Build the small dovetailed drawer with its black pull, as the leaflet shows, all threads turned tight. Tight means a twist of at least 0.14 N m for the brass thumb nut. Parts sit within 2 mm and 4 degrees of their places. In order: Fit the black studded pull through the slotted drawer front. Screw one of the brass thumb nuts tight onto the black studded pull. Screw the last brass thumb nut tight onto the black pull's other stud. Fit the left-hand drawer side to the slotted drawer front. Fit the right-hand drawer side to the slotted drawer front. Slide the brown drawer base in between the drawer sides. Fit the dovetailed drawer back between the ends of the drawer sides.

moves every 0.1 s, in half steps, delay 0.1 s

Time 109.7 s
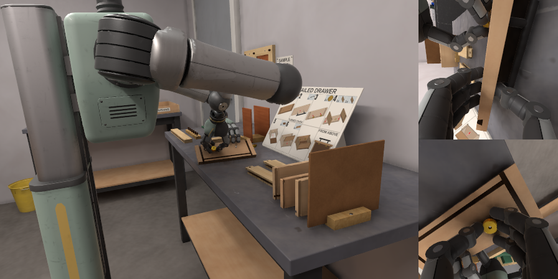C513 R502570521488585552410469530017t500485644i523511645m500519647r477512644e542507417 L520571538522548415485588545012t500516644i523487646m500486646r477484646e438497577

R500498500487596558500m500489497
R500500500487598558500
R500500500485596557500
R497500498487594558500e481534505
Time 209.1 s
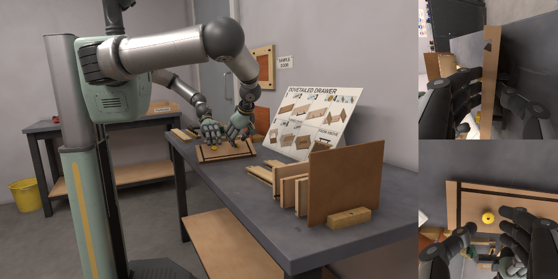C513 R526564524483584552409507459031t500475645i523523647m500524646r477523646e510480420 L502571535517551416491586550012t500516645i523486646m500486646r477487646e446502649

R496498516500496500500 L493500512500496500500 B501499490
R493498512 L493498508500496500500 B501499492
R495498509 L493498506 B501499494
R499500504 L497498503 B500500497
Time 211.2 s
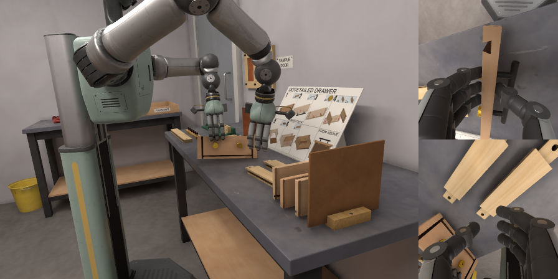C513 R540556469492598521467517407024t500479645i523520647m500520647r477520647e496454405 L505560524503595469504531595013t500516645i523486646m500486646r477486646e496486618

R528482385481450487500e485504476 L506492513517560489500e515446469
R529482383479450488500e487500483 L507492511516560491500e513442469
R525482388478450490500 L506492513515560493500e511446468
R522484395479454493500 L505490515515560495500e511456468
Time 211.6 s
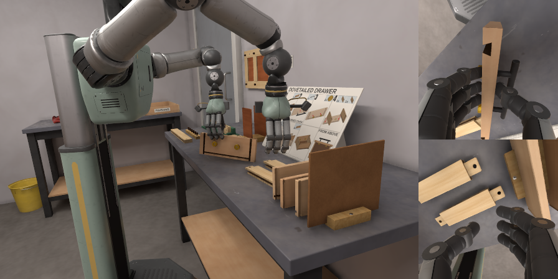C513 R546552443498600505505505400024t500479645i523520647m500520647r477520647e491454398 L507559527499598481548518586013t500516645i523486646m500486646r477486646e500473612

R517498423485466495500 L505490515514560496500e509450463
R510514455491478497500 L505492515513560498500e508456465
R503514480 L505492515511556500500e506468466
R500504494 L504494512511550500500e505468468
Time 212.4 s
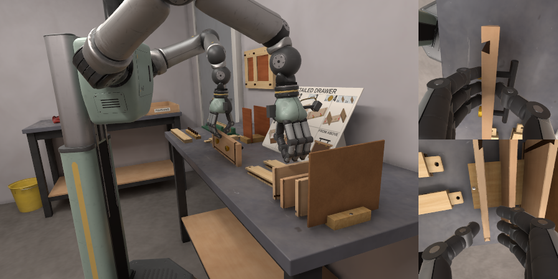C513 R551553424503600493532492405024t500478645i523520647m500520647r477520647e488452396 L510559533494600500594506533013t500516645i523485647m500486646r477487646e502458598

hold
hold
R499510504i500499500m500499500r500499500 L496504499495502502500
R499524504t500501500i500499500 L496510499489504502500
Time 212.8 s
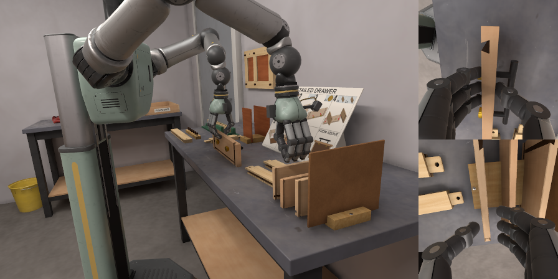C513 R551553425503600493531492405024t500478645i523520647m500520647r477520647e488452396 L510559533494600500595505531013t500516645i523485647m500486646r477487646e502457598

R499528504 L497514501487506502500
R499526502e511528498 L499514502489506500500
R497524501e512532496 L497510501494504500500
R496520499e510526497 L498506499496502501500
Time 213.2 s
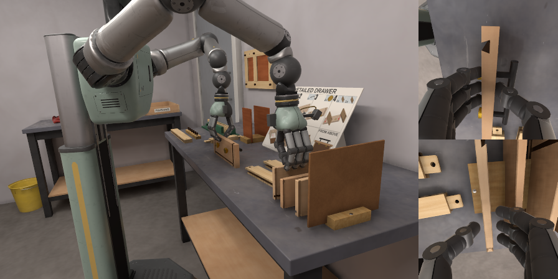C513 R551559425503600493531492405022t500479645i523519647m500519647r477519647e490456396 L510563533493599492596509527013t500516645i523485647m500486646r477487646e501461603

R498510499 L496504499
hold
R499498502
Rt500502500i500498500m500498500r500498500
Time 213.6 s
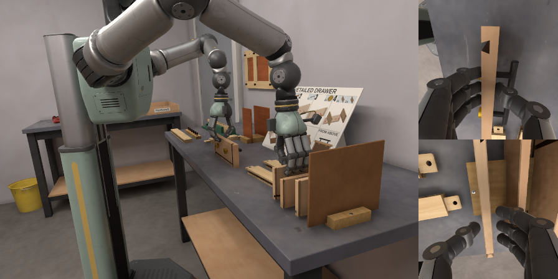C513 R551561425503600493531492405022t500479645i523519647m500519647r477519647e491459395 L510563532493599490596509527012t500516645i523485647m500486646r477487646e501462605

Rt500505500i500495500m500494500r500495500
Rt500505500r500495500
Rt500505500i500495500m500494500r500495500
Rt500505500i500495500m500494500r500495500
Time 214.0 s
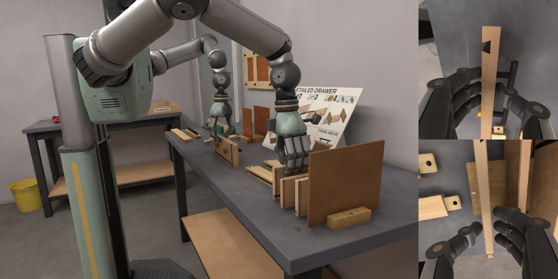C513 R551562425503600493531492405013t500483645i523515647m500515647r477515647e491459395 L510563532493599490596509526012t500516645i523485646m500486646r477487646e501462605

Rt500505500i500495500r500495500
Rt500505498i500498499m500497499r500497499 L499502504502500501500
Rt500514493i500494497m500493496r500494497
Rt500522488i500490495m500489494r500490495
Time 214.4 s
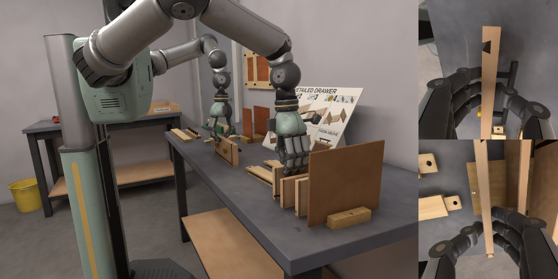C513 R551561425503600493531492405008t500486645i523512647m500512647r477512647e491459395 L510563532493599490596509526012t500516645i523485646m500486646r477487646e501462605

Rt500519490i500491496r500491496
Rt500520490i500490496m500488495r500490496
Rt500522488i500489495m500487494r500489495
Rr500488495
R497494501
R499480502
R499464504500504500500
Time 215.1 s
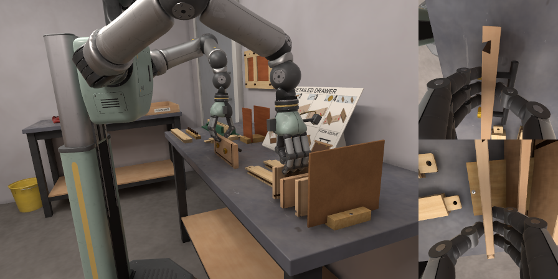C513 R551561425503600493531492405006t500487644i523512646m500511646r477511646e491459395 L510563532493599490596509526012t500516645i523485646m500486646r477487646e501462605

R492466510502514501500
R485476518503526499500
R481480529503542499500
R476480538503556499500
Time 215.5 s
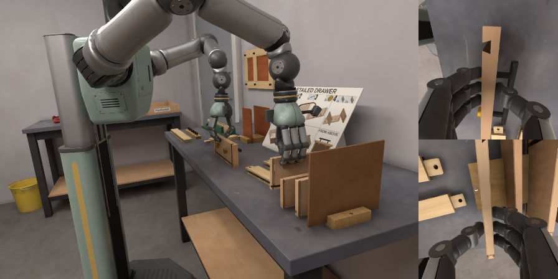C513 R549555427502600494521493403006t500488644i523512646m500511646r477511646e490457395 L510563532493599490596509526012t500516645i523485646m500486646r477487646e501462605

R471480545503564499500
R470480544503566499500
R470480544503566497500e501488509
R470480544503566497500e498476512
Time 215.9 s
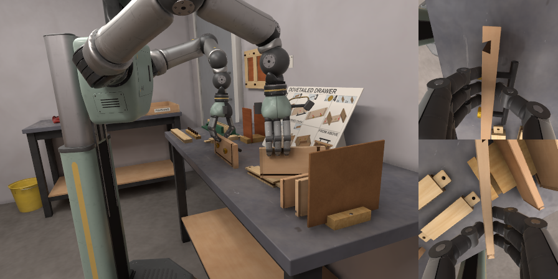C513 R544551436501600495477495403006t500488644i523512646m500511646r477511646e490457395 L510563532493599490596509526012t500516645i523485646m500486646r477487646e501462605

R469478546503566497500e500484511
R469480546504566499500e500484511
R470480549504566499500e502478518
R469480551502568501500e507486517
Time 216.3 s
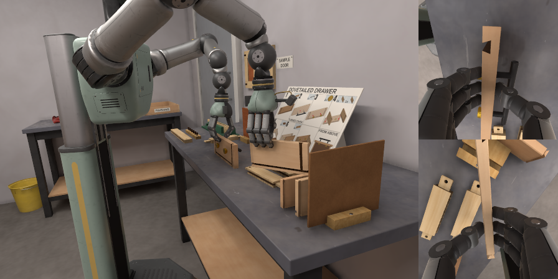C513 R538548445501600498434499425006t500488644i523512646m500511646r477511646e489453396 L510563532493599490596509526012t500516645i523485646m500486646r477487646e501462605

R466480554502568501500e509492518
R464482555502566501500e507480524
R466480556502566501500e508478526
R466482556503568503500e511490523 Li500512495m500513494r500509497
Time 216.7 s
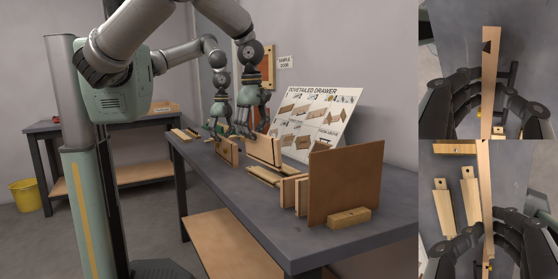C513 R531544457500600500406500466006t500488644i523512646m500511646r477511646e490449400 L510563532493599490596509526012t500516645i523485646m500486646r477487646e501462605

R465482558503568503500e512498521
R466482556501566503500e513496524
R466482556502566501500e506480530
R466482556504566501500e505478529 Lt500479490r500510496
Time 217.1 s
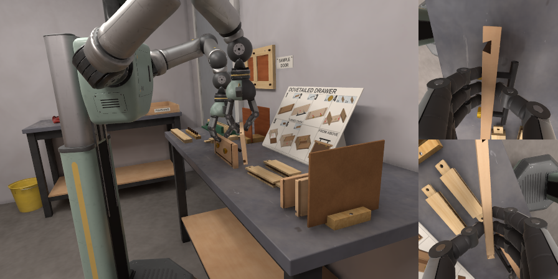C513 R524540469499600502401499516006t500488644i523512646m500511646r477511646e492447405 L510563532493599490596509526012t500516645i523486646m500486646r477487646e501462605

R464484553503566503500e509490529
R467488552501566504500e515500529
R467488552501568504500e517504529
R467488552502566505500e516504527 L497502501
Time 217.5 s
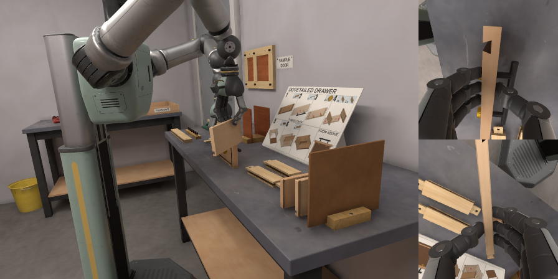C513 R517537481499600504421496561006t500488644i523512646m500511646r477511646e494444411 L510563532493599490596509526012t500516645i523486646m500486645r477486646e501462605

R468488548502562505500e514502526
R470492542501556504500
R478500533501542503500
R486508521501528503500
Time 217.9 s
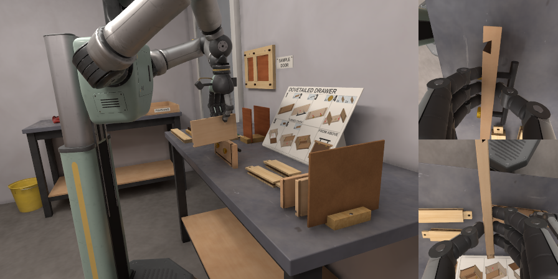C513 R510535492498600506456494590006t500488644i523512646m500511646r477511646e497444418 L510563533493599490596509526012t500516645i523486646m500486645r477486646e501462605

R492506510
hold
hold
hold
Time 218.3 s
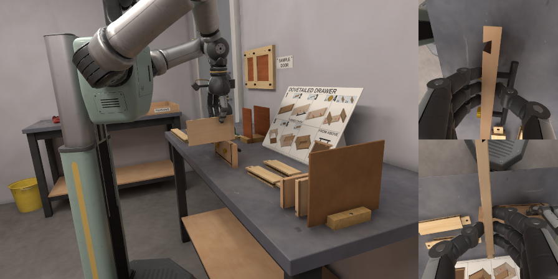C513 R509537495498600507468493594006t500488644i523512646m500511646r477511646e498446419 L510563533493599490596509526012t500516644i523486646m500486645r477486646e501462605

Lt500478490i500513495m500514494r500511496
hold
R499500497
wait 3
R494504498499504502500
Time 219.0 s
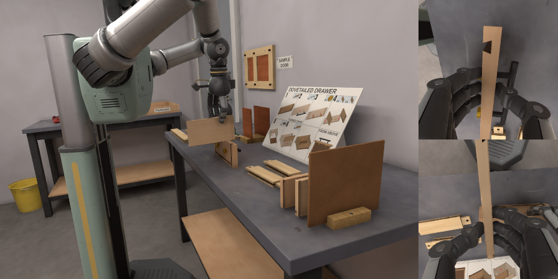C513 R509537494498600507468493594006t500488644i523512646m500511646r477511646e498446419 L510563532493599490596509526012t500516645i523486646m500486645r477486646e501462605

R492510499501506504500
R491512501502506505500
R491510501501506503500
hold
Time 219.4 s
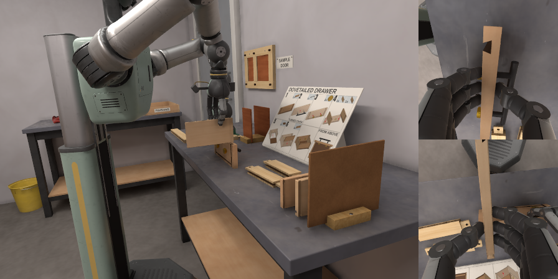C513 R507539494495600508472491596006t500488644i523512646m500511646r477511646e499448419 L510563533493599490596509526012t500516645i523486646m500486645r477486646e501462605

hold
R498498499
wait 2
R498504499501500503500
R498508499501498503500
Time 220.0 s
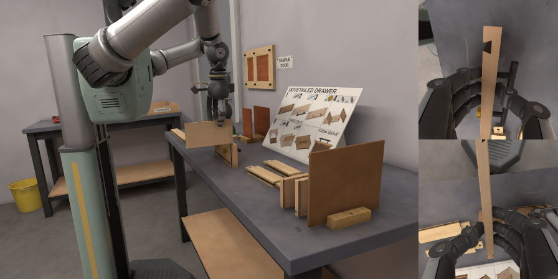C513 R507540494495600508473491596006t500488644i523512646m500511646r477511646e499448418 L510563533493599490596509526012t500516645i523486646m500486645r477486646e501462605

R498512499
R497512501
R497508501
hold
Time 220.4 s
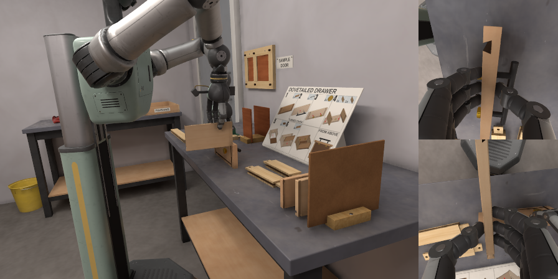C513 R507542494494599508472491596006t500488644i523512646m500511646r477511646e500450418 L510563532493599490596509526012t500516645i523486646m500486645r477486646e501462605

hold
hold
R498518499
R498540499501500498500
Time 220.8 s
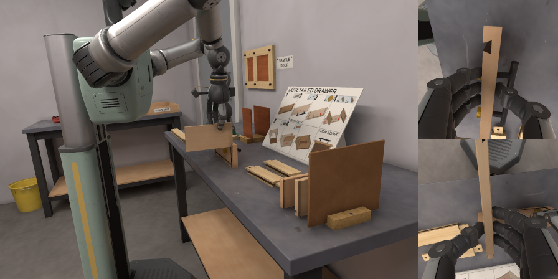C513 R507543494494599508472491596006t500488644i523512646m500511646r477511646e500450418 L510563533493599490596509526012t500516645i523486646m500486645r477486646e501462605

R496550499e513526505
R496550499501502498500e513526507
R496550499e513528507
R496548499
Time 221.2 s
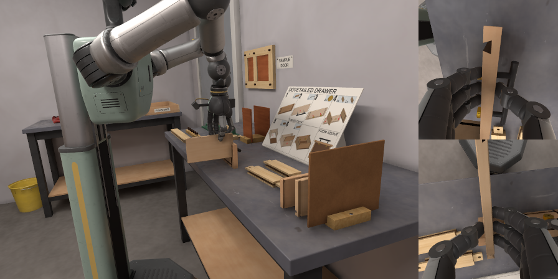C513 R507554494495600509473490596006t500488644i523512646m500511646r477511646e503456420 L510563533493599490596509526012t500516645i523486646m500486645r477486646e501462605

R498534499501500498500
R497522501
R498516499
R498514499
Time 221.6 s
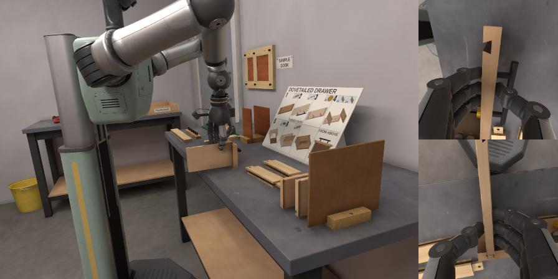C513 R507562494496600509473490596006t500488644i523512646m500511646r477511646e505461421 L510563533493599490596509526012t500516645i523486646m500486645r477486646e501462605

R498508499
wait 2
Rt500511495i500494498m500493498r500494498
Rt500501500i500499500m500499500r500499500
Rt500499500i500501500m500501500r500501500
hold
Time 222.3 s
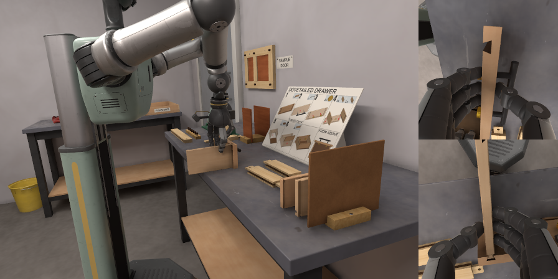C513 R507563494496600509473490596009t500486645i523513646m500512647r477512646e506462421 L510563533493599490596509526012t500516645i523486646m500486645r477486646e501462605

Rt500500499i500501500m500501500r500501500
Rt500499500i500501500m500501500r500501500
Rt500495500i500505500m500505500r500505500
Rt500493500i500506500m500506500r500506500
Rt500494500i500504500
Rt500497500i500502500
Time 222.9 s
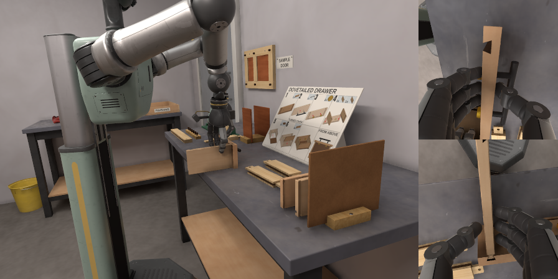C513 R507563494496600509473490596019t500481644i523518646m500518647r477517646e506462421 L510563533493599490596509526012t500516645i523486646m500486645r477486646e501462605

R498486499i500501500
R498464499
R503454491500492500500t500499500i500501500m500501500r500501500
R511462476498480499500
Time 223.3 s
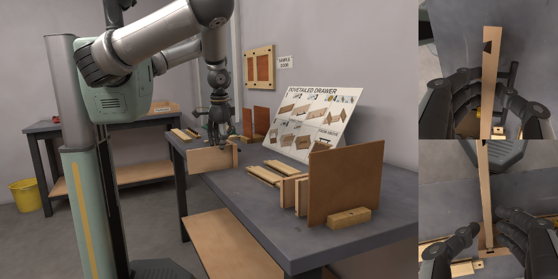C513 R507559494496600509472491596022t500479644i523519646m500519647r477519646e505460420 L510563533493599490596509526012t500516645i523486646m500486645r477486646e501462605

R523474459497466497500
R534482440496452494500e478478467
R540484427496444494500e473476461
R540486423495440496500e473480461
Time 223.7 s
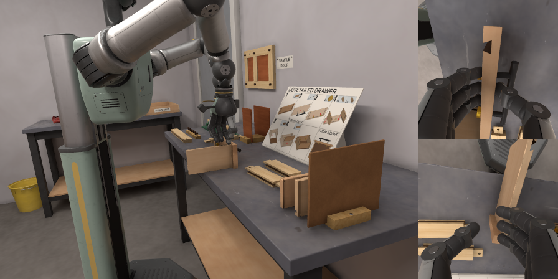C513 R513553484497600505446494584024t500478644i523520646m500520647r477520646e500455414 L510563533493599490596509526012t500516645i523486646m500486645r477486646e501462605

R540486423495438496500e473484463
R542486424495438496500e475484470
R542484424492438497500
R542484424492436497500
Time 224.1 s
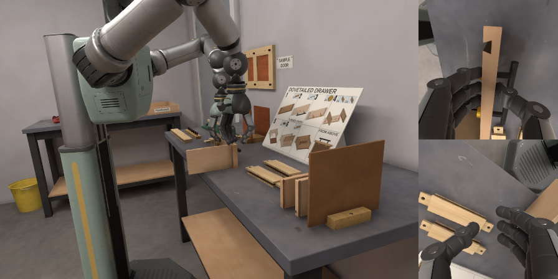C513 R522550467498600501414498551024t500478644i523520646m500520647r477520646e494451406 L510563532493599490596509526012t500516645i523486646m500486645r477486646e501462605

R541486425494436498500
R540486427494438498500
R540490429492438499500e486486493
R537494437491436501500e491486501
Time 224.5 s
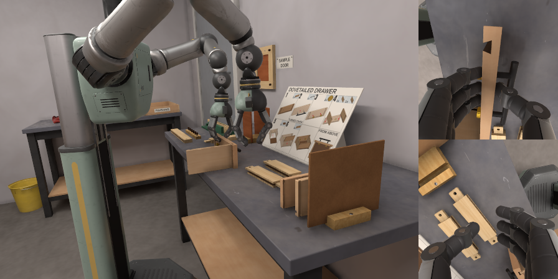C513 R531548450500600496400500506024t500478644i523520646m500520647r477520646e489448400 L510563532493599490596509526012t500516645i523486646m500486645r477486646e501462605

R533496444493436502500e495490502
R529500447493438502500
R529500449490438503500
R528500451490438505500e505504504
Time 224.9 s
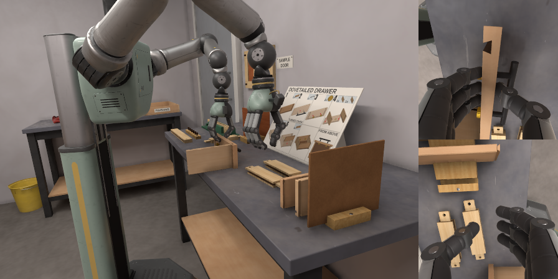C513 R539548437501600490408498461024t500478644i523520646m500520647r477520646e487446399 L510563532493599490596509526012t500516645i523486646m500486645r477486646e501462605

R526500452492438506500e505512498
R524502451492438506500
R526500450492438506500
R526500452492438506500e504512495
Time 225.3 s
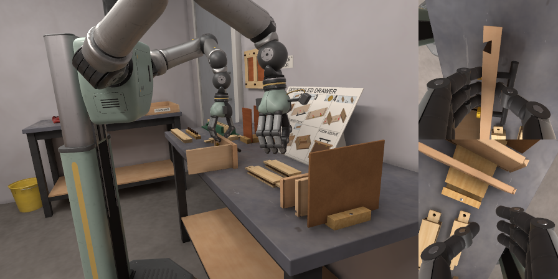C513 R545548426503599485436490424024t500478644i523520646m500520647r477520646e487447399 L510563532493599490596509526012t500516645i523486646m500486645r477486646e501462605

R525500452491438507500e506516494
R526502450490438509500e506508500
R526500452490438509500e508512501
R526500452490438509500e506514500
